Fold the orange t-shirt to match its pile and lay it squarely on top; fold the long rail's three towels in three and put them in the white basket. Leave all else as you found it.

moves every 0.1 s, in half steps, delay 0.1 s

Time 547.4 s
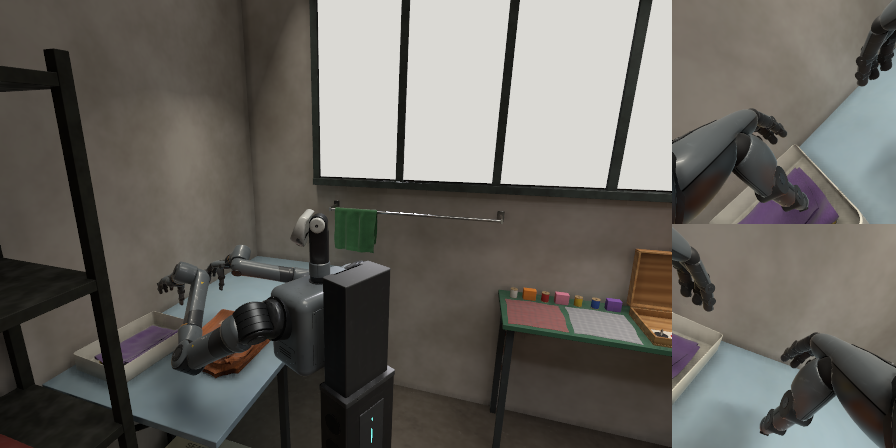C515 R365673644468594508426470561085t516496624i528597625m506598625r483597621e481661615 L335674608481595525573530439084t517504624i528403625m506403624r483402621e386678503

R501500502500502500500 L501500502 B489501421
B489501419
R501498497 B489501419
B490501420
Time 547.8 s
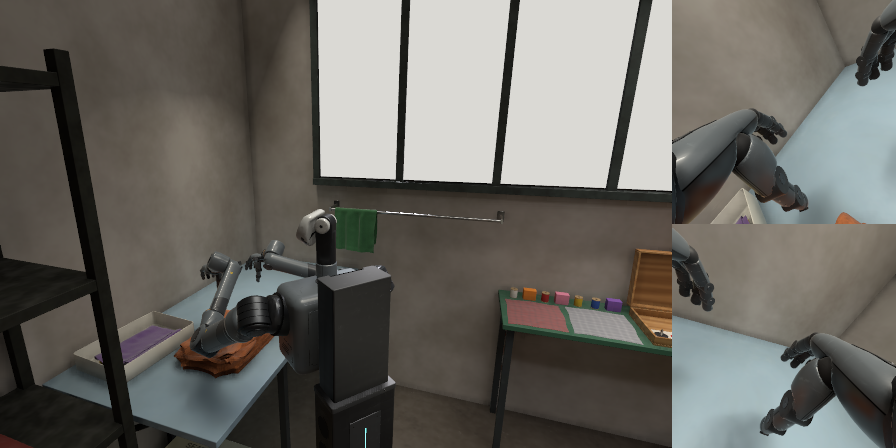C515 R405673668471594516444470577085t516496624i528597625m506598625r483597621e511661612 L367674640488595529556530423084t517504624i528403625m506403624r483402621e391678525

B490501422
B490501426
B490501429
B492501435
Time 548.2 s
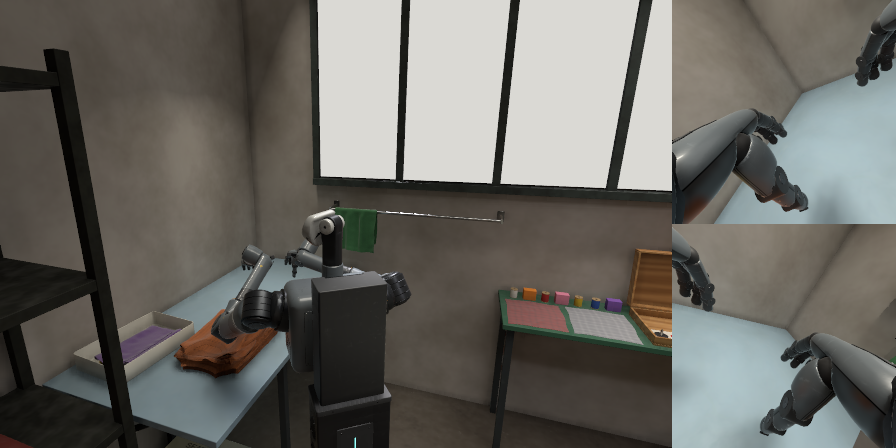C515 R448673682476594522464470588085t516496624i528597625m506598625r483597621e538661602 L405674664495595531536530412084t517504624i528403625m506403624r483402621e402678546

B492501441
L497500499 B493501448
R497500499 B494501456
B496500465
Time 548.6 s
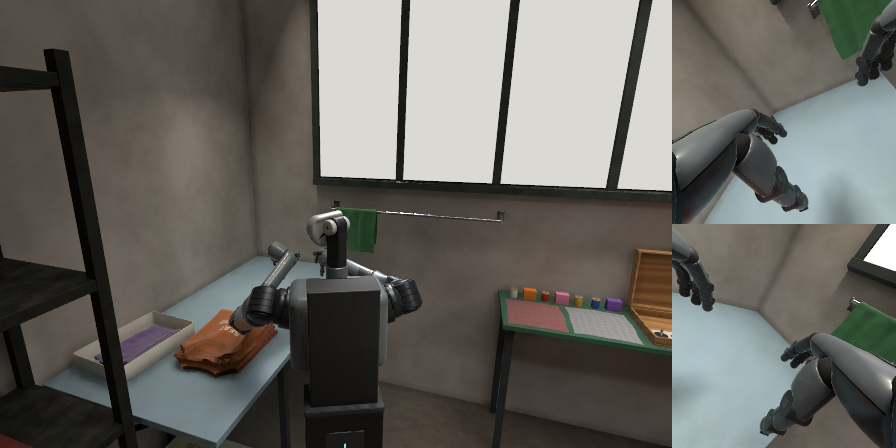C515 R482673685480594526480470593085t516496624i528597625m506598625r483597621e558661590 L436674675500595531520530407084t517504624i528403625m506403624r483402621e413678561

R496500500 L496500500 B497500473
B497500482
R498500501500498500500 B498500491
R497498499 L497498497 B500500494
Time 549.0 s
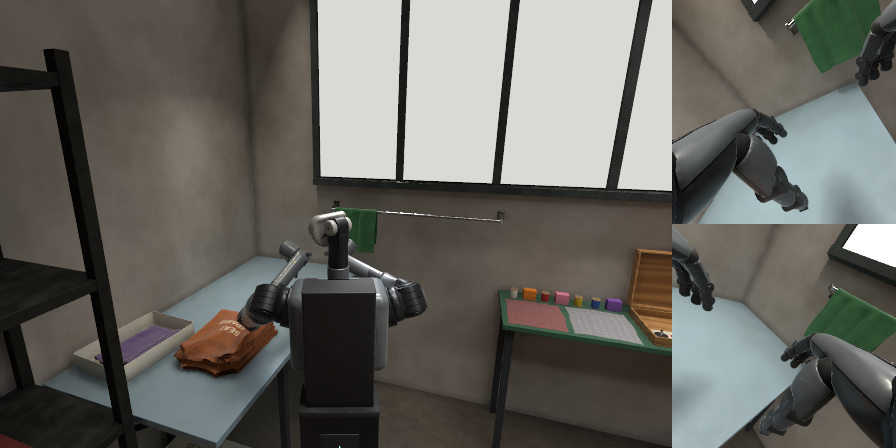C515 R496673684482594528486470594085t516496624i528597625m506598625r483597621e566661583 L450674678502595531513530406084t517504624i528403625m506403624r483402621e420678566

B501500489
B500500477
L505500502 B500500464
B500500454
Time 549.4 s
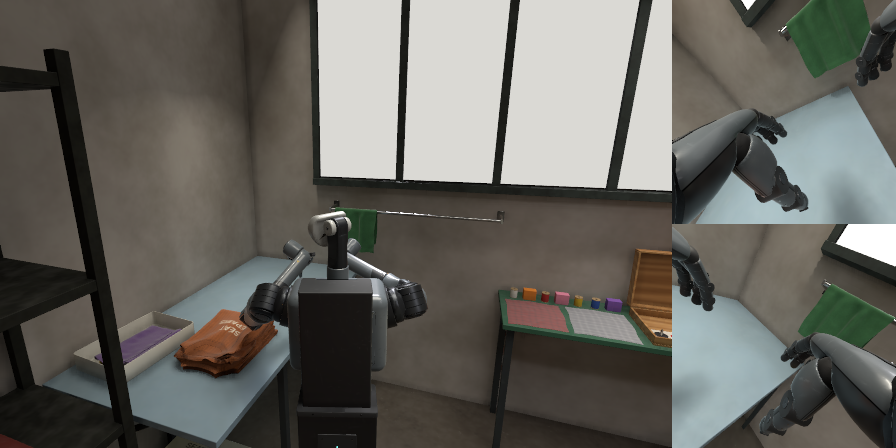C515 R504673685483594528490470595085t516496624i528597625m506598625r483597621e569661580 L457674680504595531509530405084t517504624i528403625m506403624r483402621e422678569

R506498498 L506498500 B500500445
R504500499 B500500438
R502500499 B500500431
L502500499 B500500427
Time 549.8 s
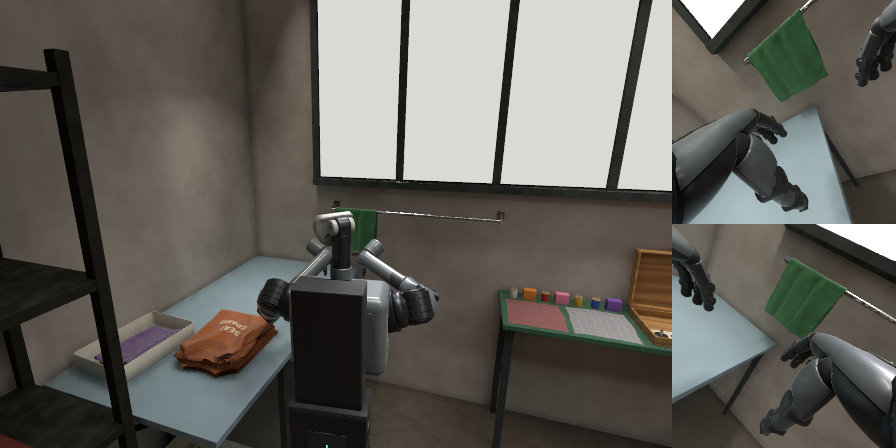C515 R539673681488594531507470595085t516496624i528597625m506598625r483597621e582661568 L492674685509595530492530405084t517504624i528403625m506403624r483402621e436678581

B500500425
R501498497500502500500 B500500423
B500500424
L499498498 B500500425
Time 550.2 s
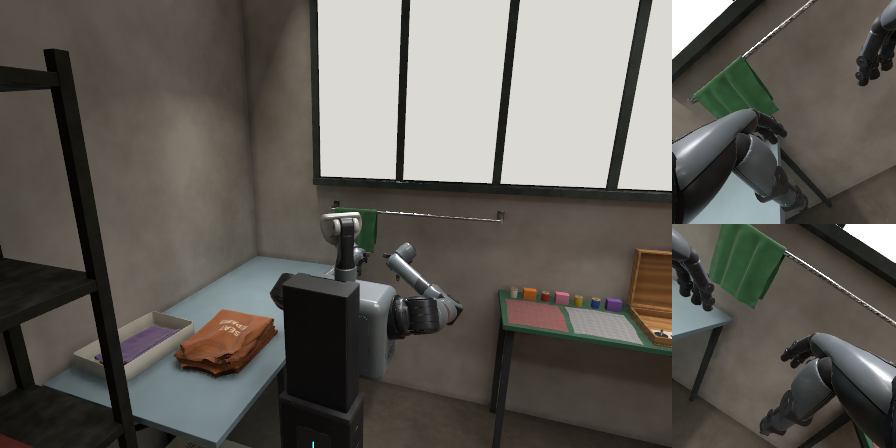C515 R581673667496594533529470591085t516496624i528597625m506598625r483597621e598661548 L536674682516595527470530409084t517504624i528403625m506403624r483402621e458678594

R500500500 B500500430
B500500436
L498500501 B500500443
R496498501 B500500451
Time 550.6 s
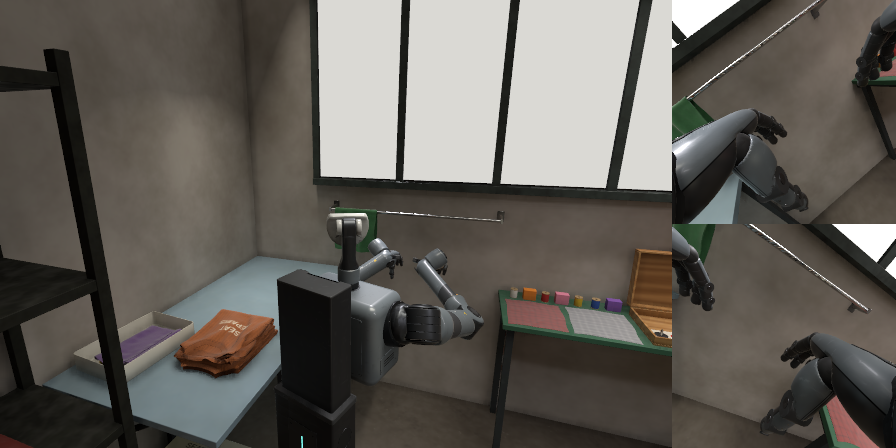C515 R616673647503594533548470583085t516496624i528597625m506598625r483597621e607661526 L575674670521595523452530418084t517504624i528403625m506403624r483402621e481678601

B500500462
R496500501 L496500501 B500500472
R496500501 B500500483
R494500502500498500500 L494500502
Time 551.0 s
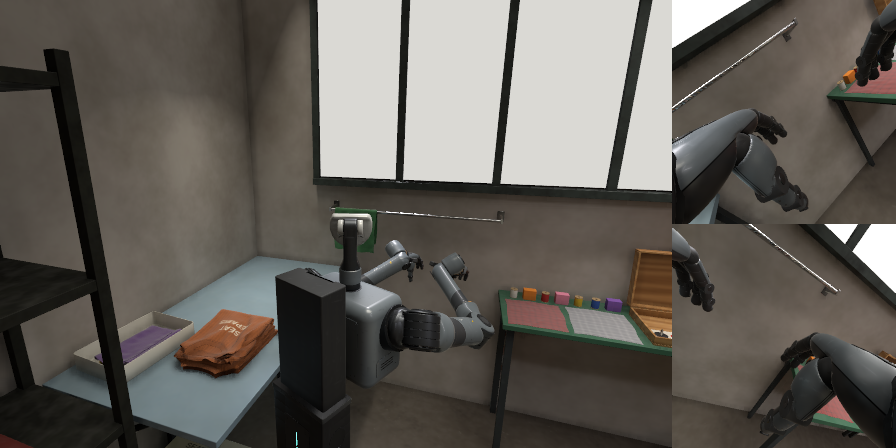C515 R632673634506594533557470577085t516496624i528597625m506598625r483597621e611661513 L594674661523595520443530423084t517504624i528403625m506403624r483402621e495678603

hold
hold
L500498500
hold
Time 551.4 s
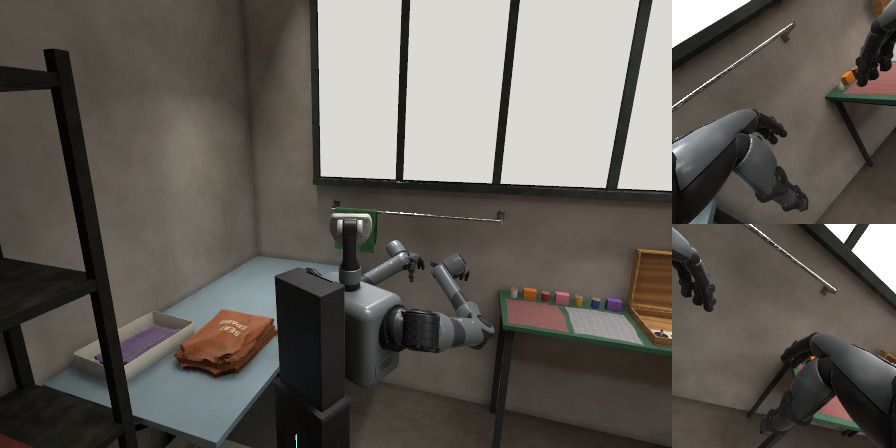C515 R632673634506594533556470577085t516496624i528597625m506598625r483597621e611661512 L594674661524595520443530424084t517504624i528403625m506403624r483402621e495678603

R502498499
hold
hold
R500500500
hold
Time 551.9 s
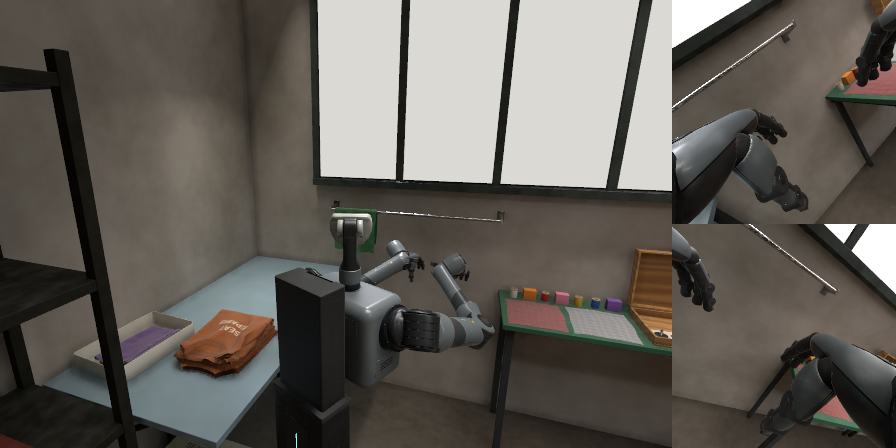C515 R632673634506594533556470577085t516496624i528597625m506598625r483597621e611661512 L594674661524595520443530424084t517504624i528403625m506403624r483402621e495678603

R499498498501500502500 L497500499
R496494489504502505500 L489498498500498500500
R494490479510502509500i500501500r500499500 L478494498502498499500t500499500i500501500m500501500r500501500
R490488468514502514500t500505501i500499500m500499500 L468492495503496501500
R487482460516504520500t500501500m500498500 L460492492503494501500
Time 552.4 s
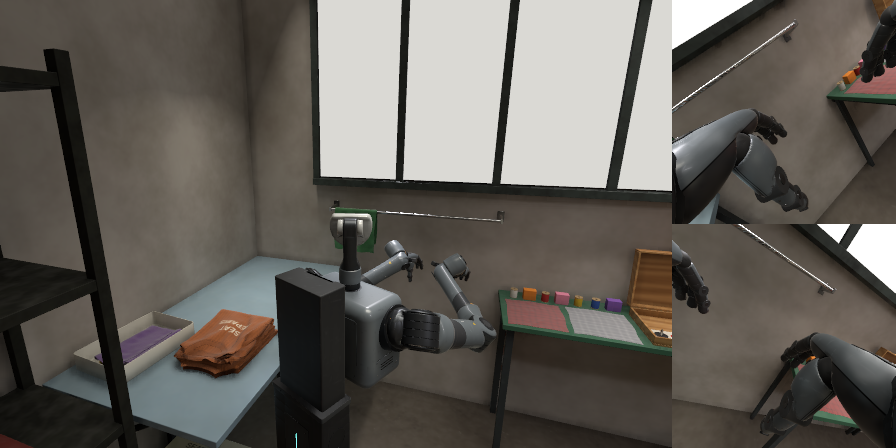C515 R631672632503593536558469575085t516496624i528597625m506598625r483597621e612663509 L592673661524595521444531423084t517504624i528403625m506403624r483402621e493679603

R487480454519506523500t500504501m500499500 L454490492503494501500r500501500
R484480453520506524500t500509501i500496501m500498500r500499500 L450490491503494501500i500501500m500501500r500501500
R483478451520506524500t501500500i500501500m500500499 L448490492504494500500t500495501i500503501m500502501r500501500
R483478451520506524500t500504500i500497500m500498500r500498500 L450490491505494502500t500498500i500501500m500501500r500502500
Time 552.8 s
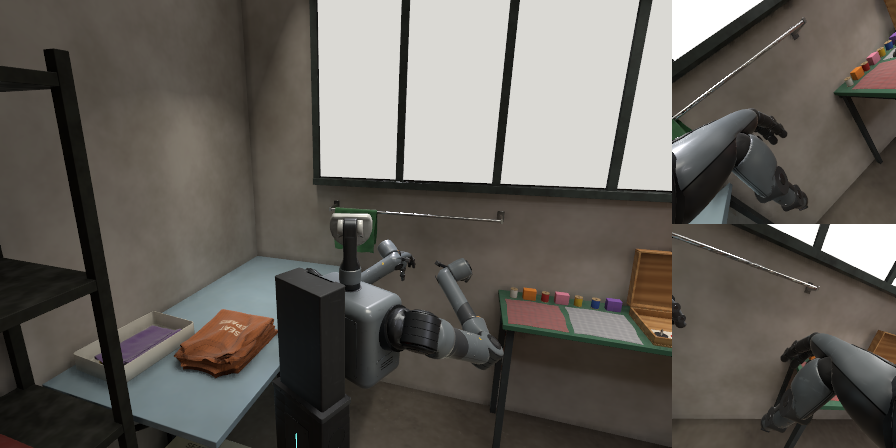C515 R628667622490586549566469568079t517501625i528595625m506596625r483596621e613672499 L582671660522594524447532421082t517503624i528404625m506404624r483404621e487682602

R483480451520504524500t500495499i500501499m500499500 L448488492503494503500t500495500i500503500m500502500
R483480451522504524500t500499500i500501500 L450488491503494501500t500500499i500500499m500501500
R484480453522506524500t500507500i500497500m500496500r500499500e487536454 L448490494503494501500t500497500i500501500m500502500
R482480453520506524500t500499500i500499500m500499500r500499500 L448490494503492501500t500501500m500501500r500501500
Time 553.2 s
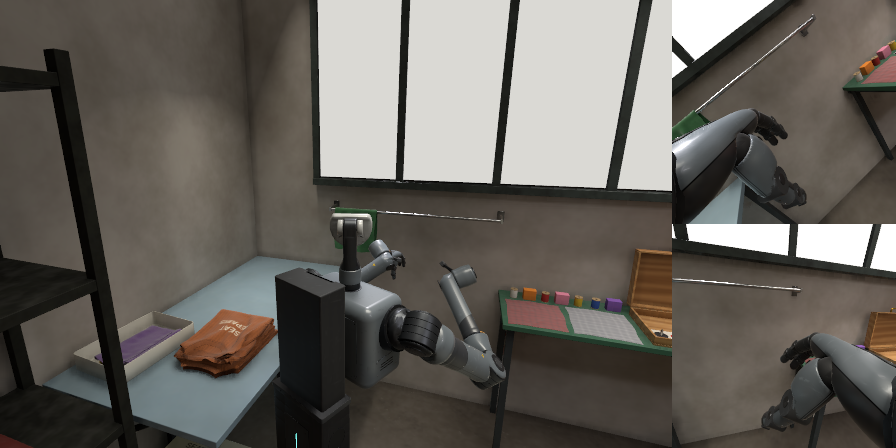C515 R624662612477574563574471561078t517501624i528595625m506595625r483595621e611681488 L570669658520594528451535420076t517499624i528407625m506406624r483405621e479685601

R481480451520504524500t500505500i500496500m500498500 L450490491503492501500t500501500
R481480451522504524500t500496499i500501499r500499500 L450490491503494503500t500501500r500502500
R484480453522506524500t500500499i500500499m500499500r500499500 L448490494505494502500r500501500
R481480451520506524500t500506500i500497500m500496500r500498500 L448490492504494500500r500501500
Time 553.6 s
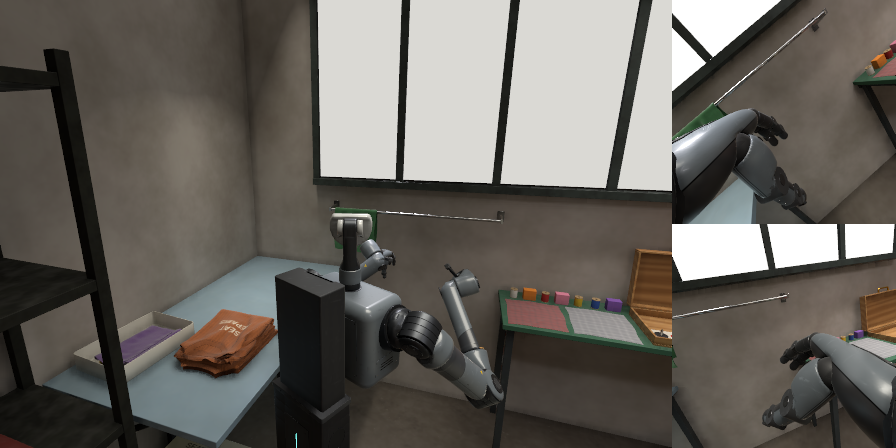C515 R619657601468557576581475553071t517504624i528592625m506593625r483594621e606690478 L559667657518593532455537419076t517499624i528407625m506407625r483406621e472686599

R481480451520506524500t500498500i500499500m500499500 L448490492503494501500t500495500i500502500m500502500r500501500e463502493
R482480453522504524500t500498500 L450490493503494501500t500499500
R482480453523504526500r500499500 L448488494503492501500t500496500i500502500r500501500
R482480453522506524500i500499500m500499500r500499500 L448488492503492503500t500492500i500505500m500503500r500502500
